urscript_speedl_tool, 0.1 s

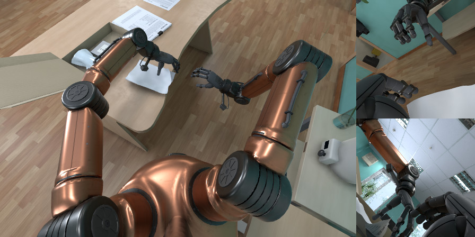R 81 593 485, -81 47 35, -43 -88 18, 50, tips 13 8 105, 17 70 105, 3 71 106, -10 71 102. L -46 605 545, 3 100 1, -98 3 -19, 79, tips 12 7 104, 18 -82 106, 4 -86 105, -11 -86 102. Camera 1402, 0 90 44, 100 0 0

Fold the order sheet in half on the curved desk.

speedl(in_tool([0.000, 0.000, 0.000, 0.00, 0.00, 0.00]), a=5) # right
rq_move(96) # right
set_thumb([0.000, 0.000, 0.000]) # right
set_index([0.000, 0.000, 0.000]) # right
set_middle([0.000, 0.000, 0.000]) # right
set_ring([0.000, 0.000, 0.000]) # right
speedl(in_tool([-0.001, -0.005, -0.012, 0.00, 0.00, 0.00]), a=5) # left
rq_move(8) # left
set_thumb([0.000, 0.000, 0.000]) # left
set_index([0.000, 0.000, 0.000]) # left
set_middle([0.000, 0.000, 0.000]) # left
set_ring([0.000, 0.000, 0.000]) # left
